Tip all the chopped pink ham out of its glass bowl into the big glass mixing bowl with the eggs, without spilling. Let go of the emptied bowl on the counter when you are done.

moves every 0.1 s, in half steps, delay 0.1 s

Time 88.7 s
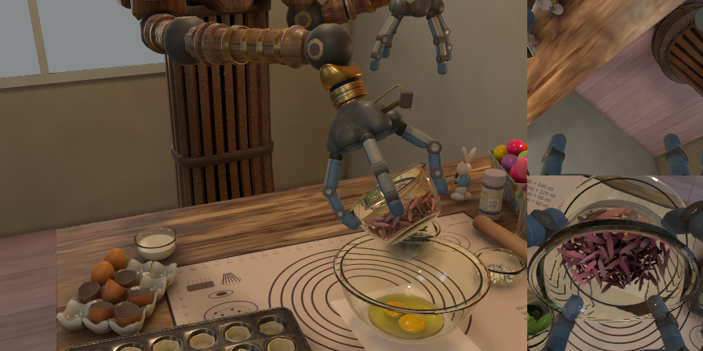C523 R549601463535583456408539502131t500423679i576500679m500573679r427500679e453549572 L588571603500600500409500459195t500610679i610500679m500390679r390500679e631525695

hold
hold
hold
hold
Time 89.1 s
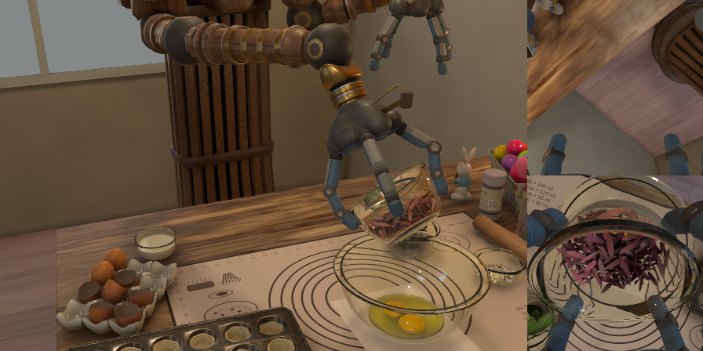C523 R549601463535583456408539502131t500423679i576500679m500573679r427500679e453549572 L588571603500600500409500459195t500610679i610500679m500390679r390500679e631525695

hold
hold
hold
R497496501498500499500
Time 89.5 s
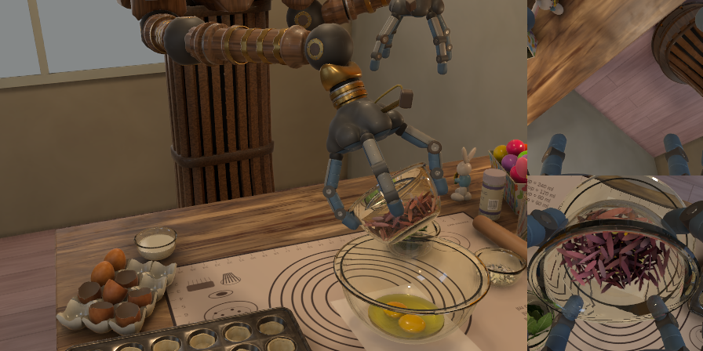C523 R549601463535583456408539502131t500423679i576500679m500573679r427500679e453549572 L588571603500600500409500459195t500610679i610500679m500390679r390500679e631525695

R506496487492500493500
R517498472483498486500
R523502461477496480500
R527502456472496476500
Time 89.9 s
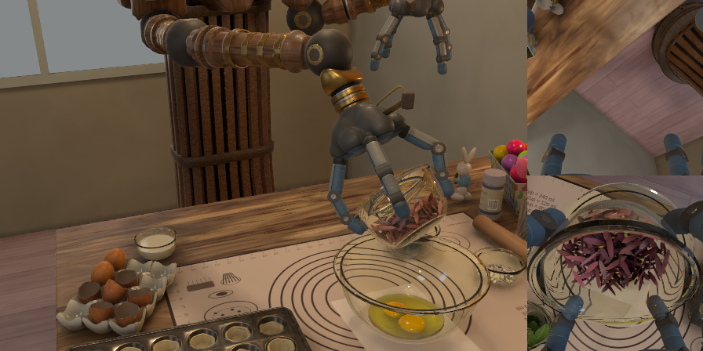C523 R551601459539579452410544499131t500423679i576500679m500573679r427500679e454551572 L588571603500600500409500459195t500610679i610500679m500390679r390500679e631525695

R524502457470496476500
R523502461470496476500
R519504468471498474500
R516502476472498474500i461499493m503464494r534499494
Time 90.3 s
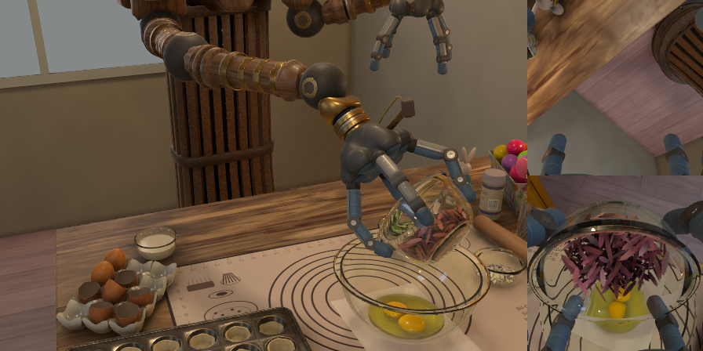C523 R558602448552560439419556486131t500423679i575500679m500573679r427500679e453559571 L588571603500600500409500459195t500610679i610500679m500390679r390500679e631525695

R510502482474496477500
R506502489475496479500
R501502496479498481500
R499502504481498481500
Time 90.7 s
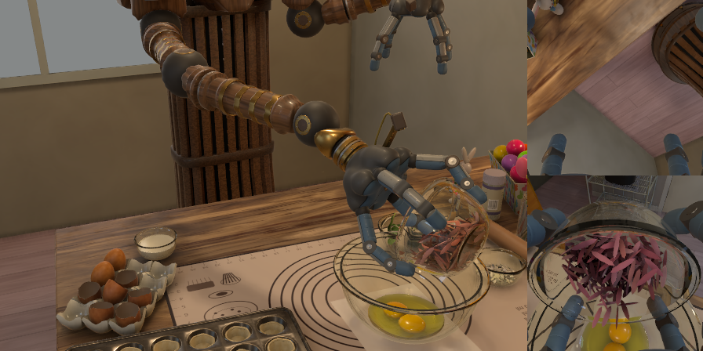C523 R562603441562538431429565473131t500423679i575500679m500573679r427500679e451568571 L588571603500600500409500459195t500610679i610500679m500390679r390500679e631525695

R496500507480498483500
R496500511482498484500t500528496i459500492m500461492r539500492
R498498514482496484500
R493496515482496484500
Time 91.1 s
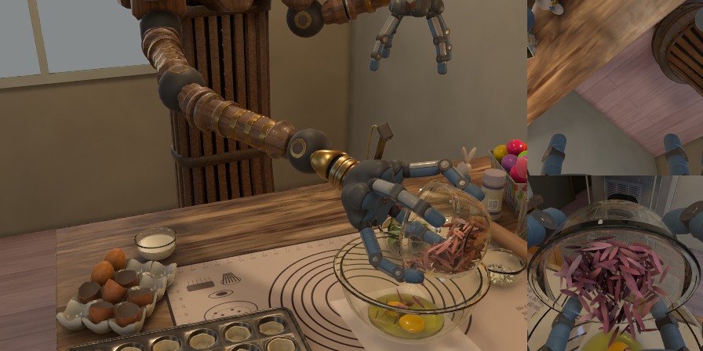C523 R563603440566520428438569463130t500423679i575500679m500573679r427500679e448578571 L588571603500600500409500459195t500610679i610500679m500390679r390500679e631525695

R491494514483498482500
R491492514483498482500
R494488513482498484500
R494482513483498482500
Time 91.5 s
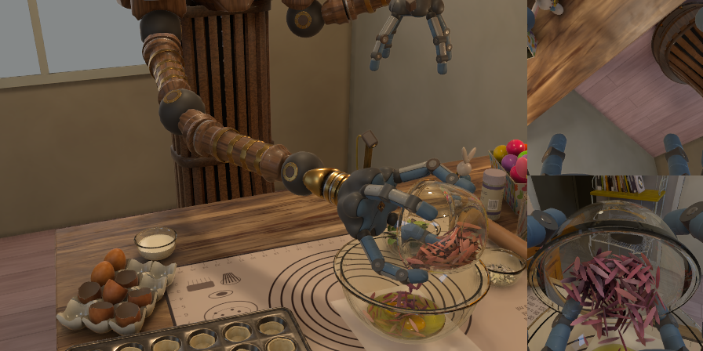C523 R562602442569503428448571452130t500423678i575501679m499573679r427500678e447592574 L588571603500600500409500459195t500610679i610500679m500390679r390500679e631525695

R493482517483498482500
R488480517483498482500e516506509
R486478519483498482500
R484470518483498482500
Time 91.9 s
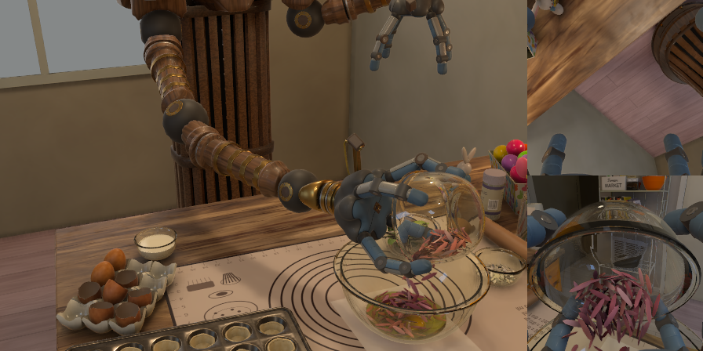C523 R561598444570485430458570442130t500423678i575501679m499573679r427500678e448598577 L588571603500600500409500459195t500610679i610500679m500390679r390500679e631525695

R484472524481498481500
R483472528481498481500
R482476530483498482500
R481474526485498482500
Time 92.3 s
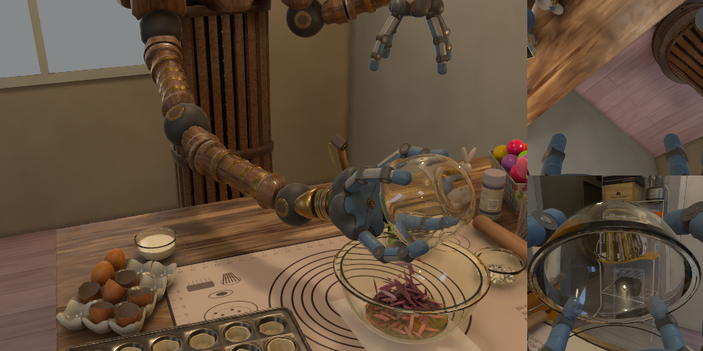C523 R557592448567466435468566432130t500423678i575501679m499573679r427500678e448601578 L588571603500600500409500459195t500610679i610500679m500390679r390500679e631525695

R488486517
R493494508497500497500
R496496505
hold
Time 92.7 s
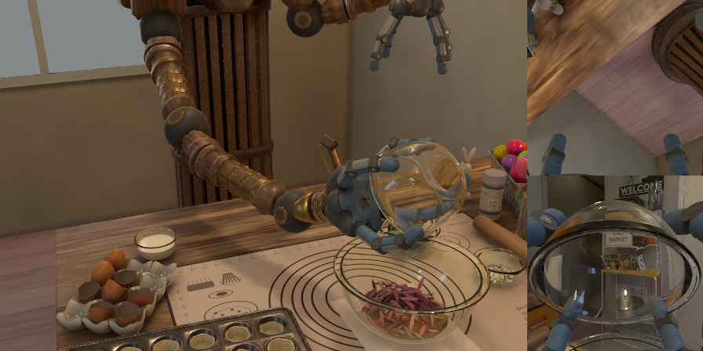C523 R555589451565456438473564427130t500423678i575501679m499573679r427500678e448603579 L588571603500600500409500459195t500610679i610500679m500390679r390500679e631525695

hold
hold
hold
hold
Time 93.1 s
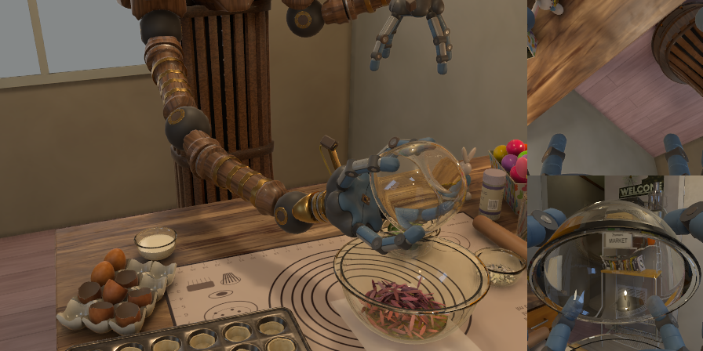C523 R555589451565456438473563427130t500423678i575501679m499573679r427500678e448603579 L588571603500600500409500459195t500610679i610500679m500390679r390500679e631525695

hold
hold
hold
hold
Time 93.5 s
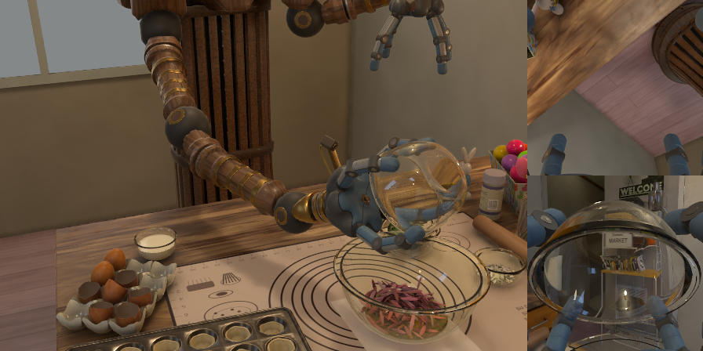C523 R555589451565456438473563427130t500423678i575501679m499573679r427500678e448603579 L588571603500600500409500459195t500610679i610500679m500390679r390500679e631525695

hold
hold
hold
hold
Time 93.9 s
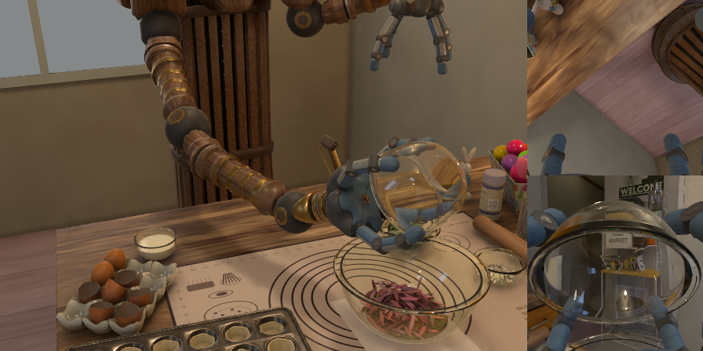C523 R555589451565456438473563427130t500423678i575501679m499573679r427500678e448603579 L588571603500600500409500459195t500610679i610500679m500390679r390500679e631525695

hold
hold
hold
hold
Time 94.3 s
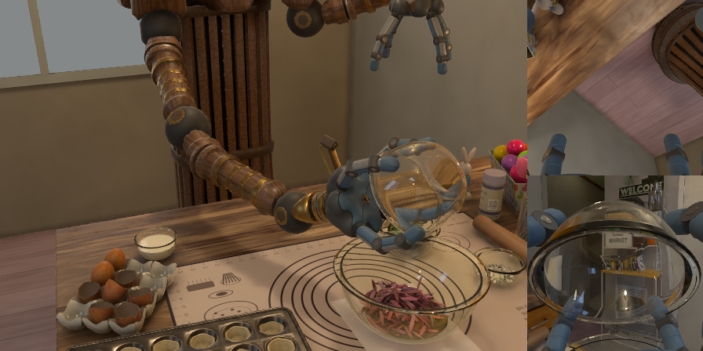C523 R555589451565456438473563427130t500423678i575501679m499573679r427500678e448603579 L588571603500600500409500459195t500610679i610500679m500390679r390500679e631525695

hold
hold
hold
hold
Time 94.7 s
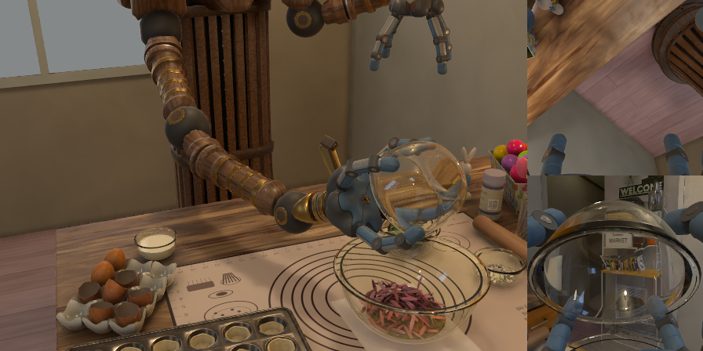C523 R555589451565456438473563427130t500423678i575501679m499573679r427500678e448603579 L588571603500600500409500459195t500610679i610500679m500390679r390500679e631525695

hold
Re510480495
hold
R495494503500500500500e511472493
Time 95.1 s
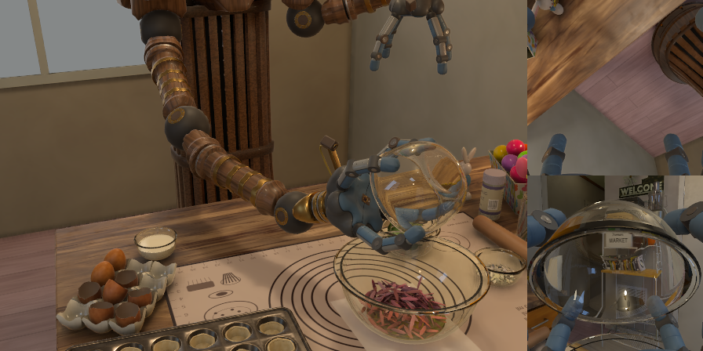C523 R556589451565456438474563427130t500423678i575501679m499573679r427500678e448602578 L588571603500600500409500459195t500610679i610500679m500390679r390500679e631525695

Re513470494
Re512470495
hold
Re516478497
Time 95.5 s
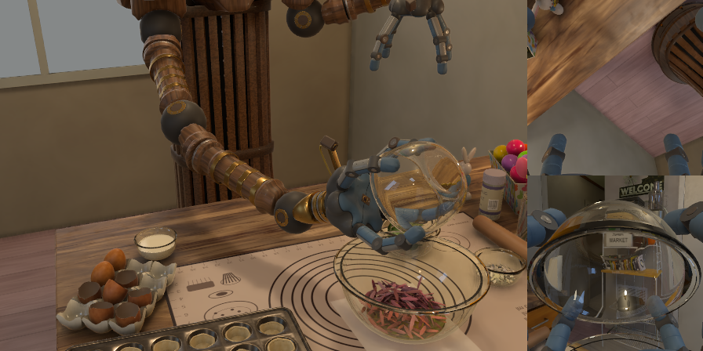C523 R556589451565456438474563427130t500423678i575501679m499573679r427500678e446598576 L588571603500600500409500459195t500610679i610500679m500390679r390500679e631525695

Re516472497
hold
Re519480500
Re521476498
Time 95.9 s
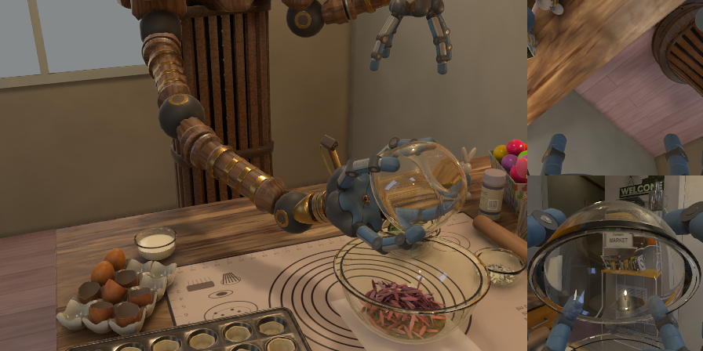C523 R555589451565456438474563427130t500423678i575501679m499573679r427500678e446594575 L588571603500600500409500459195t500610679i610500679m500390679r390500679e631525695

Re523476499
Re520480502
Re522482503
R496496505e527482502
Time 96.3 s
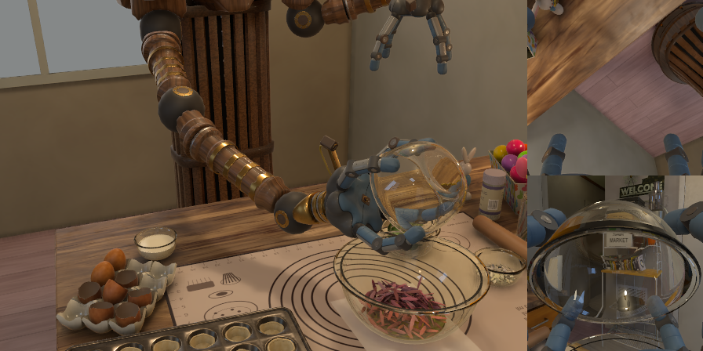C523 R555589451565456438474563427130t500423678i575501679m499573679r427500678e446589573 L588571603500600500409500459195t500610679i610500679m500390679r390500679e631525695

Re526484504
Re526486504
Re528488505
Re527490507
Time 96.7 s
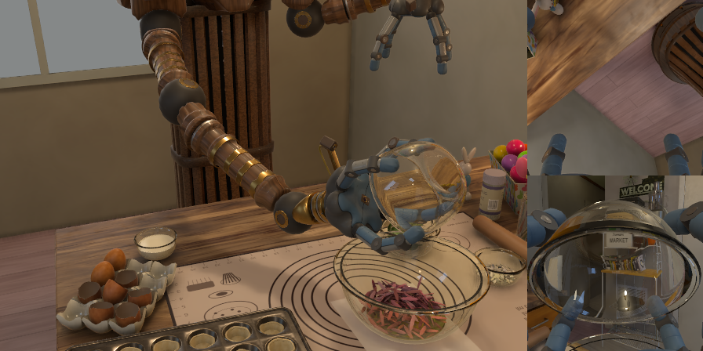C523 R555589451565456438474563427130t500423678i575501679m499573679r427500678e448584572 L588571603500600500409500459195t500610679i610500679m500390679r390500679e631525695

R494494492505506504500
R486496477510512509500
R479496466515518513500
R477496461518520516500
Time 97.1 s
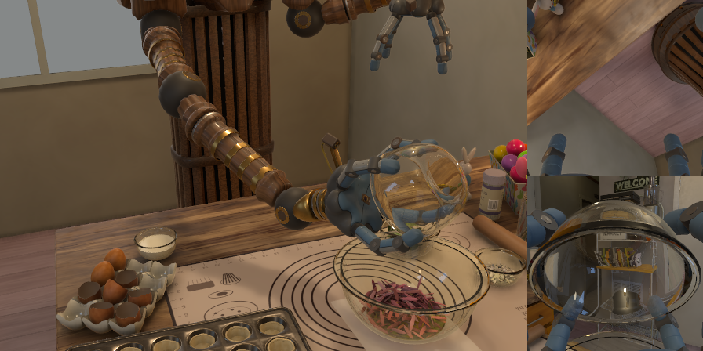C523 R555589449564459435470565430130t500423678i575501679m499573679r427500678e447579571 L588571603500600500409500459195t500610679i610500679m500390679r390500679e631525695

R471498459520522517500e496472494
R466498462522522516500
R463496465522522516500
R458494468523524514500e492480499
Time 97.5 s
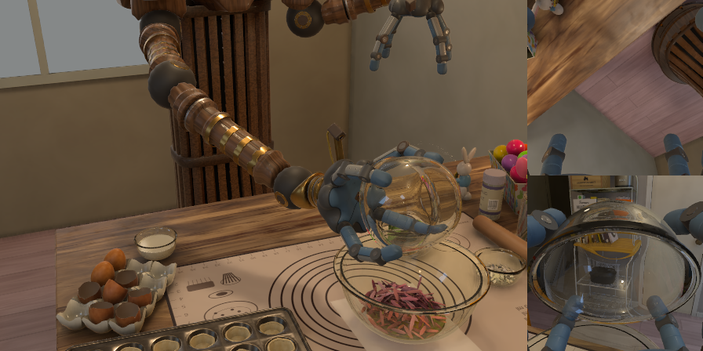C523 R549590439557476421452568445130t500423678i575501679m499573679r427500678e442572569 L587571603500600500409500459195t500610679i610500679m500390679r390500679e631525695

R458494474524522512500e494486498
R456496480524522512500e499488497
R453496483524522512500e503482499
R453496489524522510500e506476500
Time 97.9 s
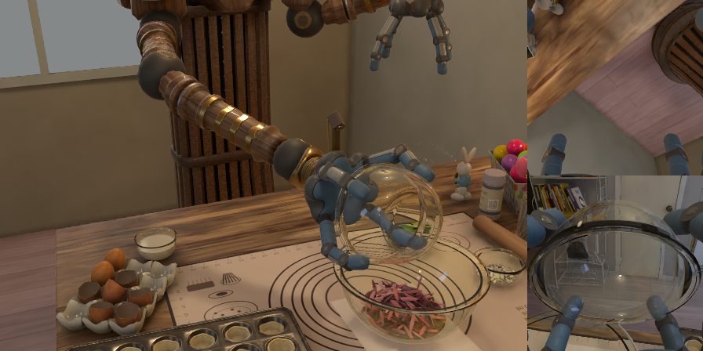C523 R540591431543497410437571467130t500423678i575501679m499573679r427500678e438567568 L588571603500600500409500459195t500610679i610500679m500390679r390500679e631525695

R448498492525522508500
R445498495525522508500
R443498501527524507500
R443498509528526505500
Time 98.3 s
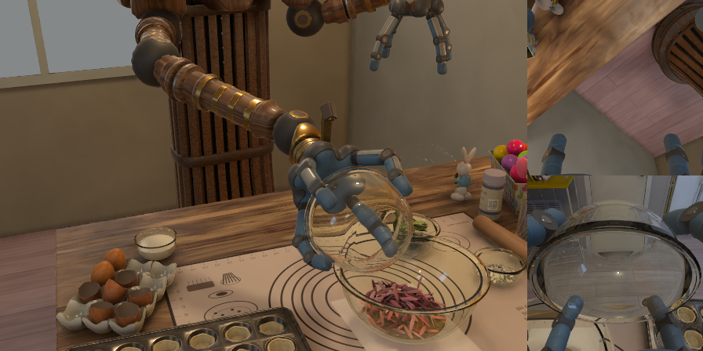C523 R528592428525519405428569495130t500423678i575501679m499573679r427500679e436558567 L588571603500600500409500459195t500610679i610500679m500390679r390500679e631525695

R445498514528526505500
R445500520530524505500
R447500527530524503500
R448500532529526501500e521480507
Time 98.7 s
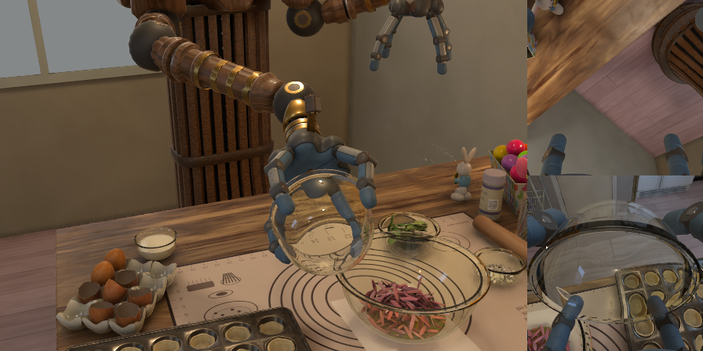C523 R515593430507540409427565523130t500423678i575501679m499573679r427500679e435550567 L588571603500600500409500459195t500610679i610500679m500390679r390500679e631525695

R452500537528526498500e523480505
R457498543528526496500
R460500546528526496500
R465504550528524496500
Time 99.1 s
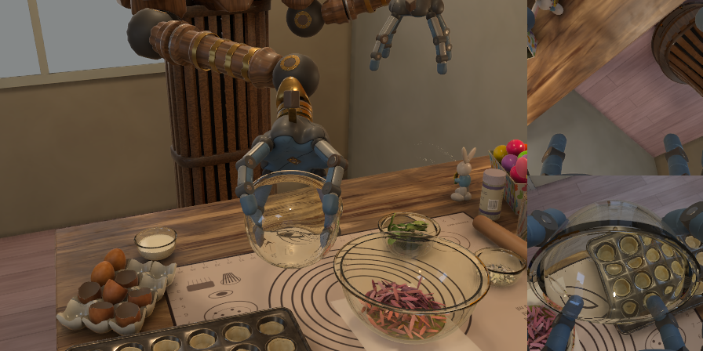C523 R504595438491559420435557550130t500423678i575501679m500573679r427500679e435544568 L587570603500600500409500459195t500610679i610500679m500390679r390500679e631525695

R470504554527524494500
R474502557527526494500
R479504560528526492500
R486506563526526490500
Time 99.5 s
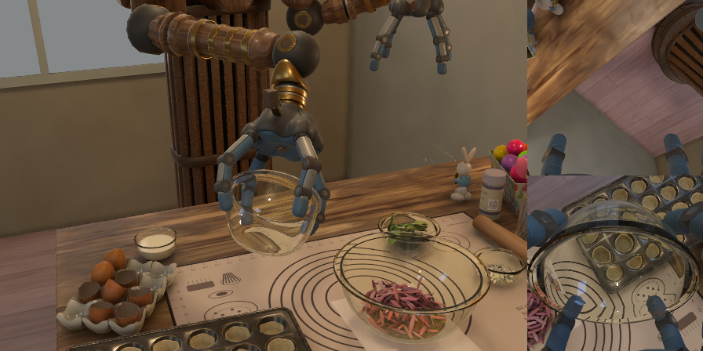C523 R497597450481575437448547571130t500423678i575501679m500573679r427500679e435542568 L587571603500600500409500459195t500610679i610500679m500390679r390500679e631525695

R490506564526526490500e528502505
R496508564526526490500e532506506
R503508564525526487500e528512503
R509512564525526487500e530512505
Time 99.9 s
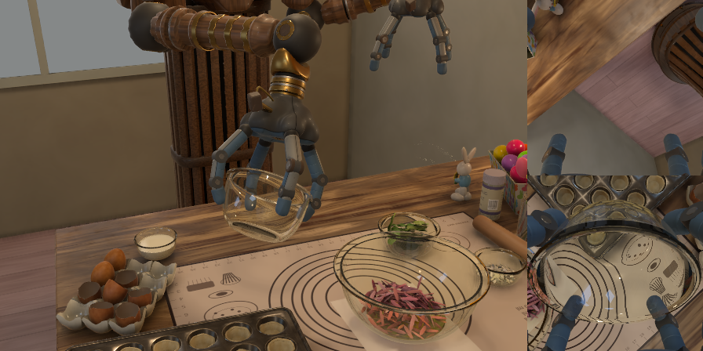C523 R496599465478588458466534588130t500423678i575501679m500573679r427500679e436541569 L587571603500600500409500459195t500610679i610500679m500390679r390500679e631525695

R513512563524526485500
R520514561522526484500
R525518560522526484500
R532520558523526482500
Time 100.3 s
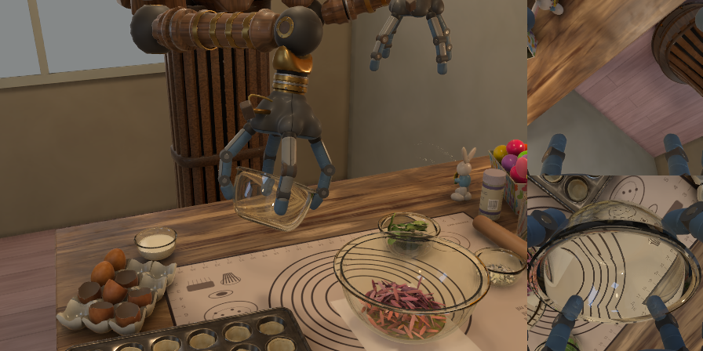C523 R500603479483596478487520597130t500423678i575501679m500573679r427500679e437543569 L588571603500600500409500459195t500610679i610500679m500390679r390500679e631525695

R537522554521526479500
R541526549519524479500
R544530546519524479500e521530500
R550534541517524478500e521532500
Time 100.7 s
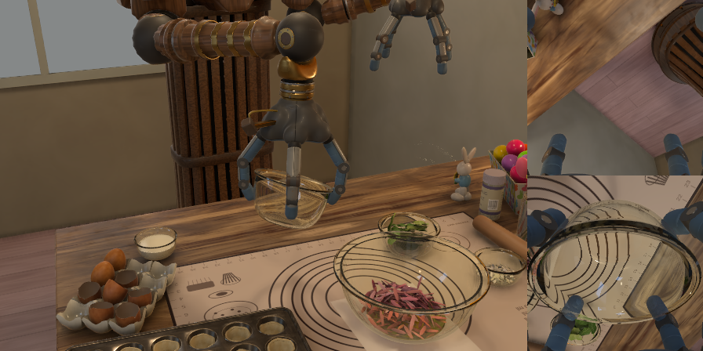C523 R509608491496600496507504600130t500423678i575501679m500573679r427500679e437548568 L588571603500600500409500459195t500610679i610500679m500390679r390500679e631525695

R554540536516524476500e520546498
R554552530516524476500
R550560522513520479500
R539562517507516483500
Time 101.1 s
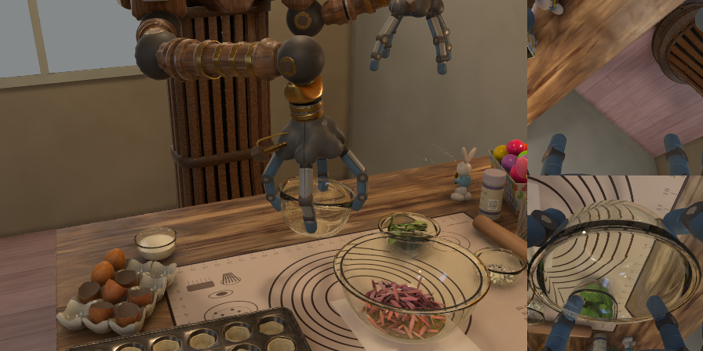C523 R522618499514599508525489596130t500423678i575500679m500573679r427500679e438558568 L588571603500600500409500459195t500610679i610500679m500390679r390500679e631525695

R526560510504512487500
R513552506502506492500
R505542504501502496500
R501528504
